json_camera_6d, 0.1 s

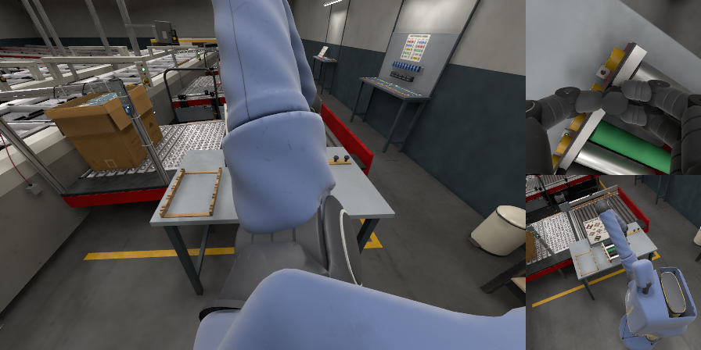R 152 41 868, 0 80 59, -87 30 -40, 17, tips 0 -22 157, 15 17 159, -15 18 159. Base. Head -74 37. Camera 654, 0 -80 -60
{"arm": {"position": [0.152, 0.041, 0.868], "rotation": [0.500, 0.513, -0.698, -0.866, 0.299, -0.400], "gripper": 0.017, "thumb": [0.000, -0.022, 0.157], "index": [0.015, 0.017, 0.159], "middle": [-0.015, 0.018, 0.159]}, "base": [0.000, 0.000, 0.000], "head": [-1.288, 0.640]}

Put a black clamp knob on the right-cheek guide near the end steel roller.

{"arm": {"position": [0.150, 0.044, 0.870], "rotation": [0.078, 0.591, -0.803, -0.997, 0.046, -0.063], "gripper": 0.003, "thumb": [0.000, -0.006, 0.150], "index": [0.015, 0.004, 0.152], "middle": [-0.015, 0.004, 0.151]}, "base": [0.000, 0.000, 0.000], "head": [-1.287, 0.640]}
